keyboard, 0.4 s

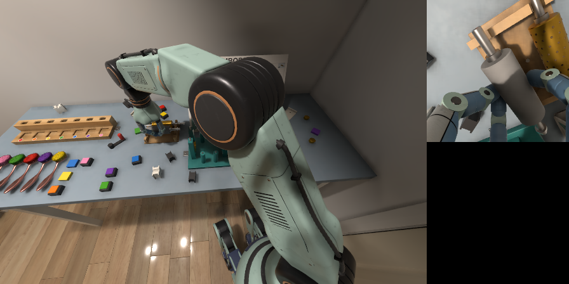R -231 443 380, 0 100 0, 83 0 56, 21, tips 0 -5 147, 37 22 147, -6 4 146. Base. Camera 507, 0 80 60, 100 0 0

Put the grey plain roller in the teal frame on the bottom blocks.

> d1 r67 s1 x15
